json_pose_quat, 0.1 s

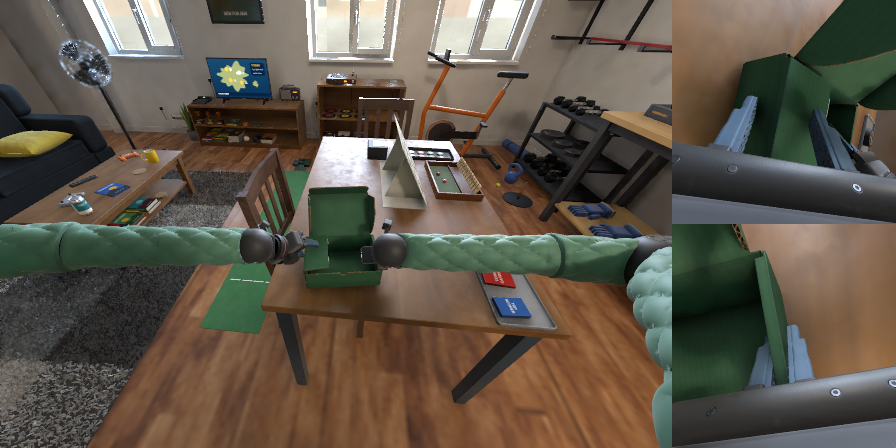R 692 -128 31, 61 3 -79, 5 -100 0, 9. L 682 88 80, 56 -52 -64, 5 -75 66, 54. Base. Head 0 40. Camera 145 1 643, 76 0 -65, 0 -100 0
{"right": {"position": [0.692, -0.128, 0.031], "rotation": [0.007, -0.946, -0.024, -0.322], "gripper": 0.009}, "left": {"position": [0.682, 0.088, 0.080], "rotation": [0.329, 0.897, 0.125, 0.268], "gripper": 0.054}, "base": [0.000, 0.000, 0.000], "head": [-0.002, 0.700]}

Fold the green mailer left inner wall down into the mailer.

{"right": {"position": [0.693, -0.127, 0.026], "rotation": [0.009, -0.942, -0.019, -0.334], "gripper": 0.000}, "left": {"position": [0.682, 0.086, 0.069], "rotation": [0.253, 0.922, 0.104, 0.273], "gripper": 0.047}}
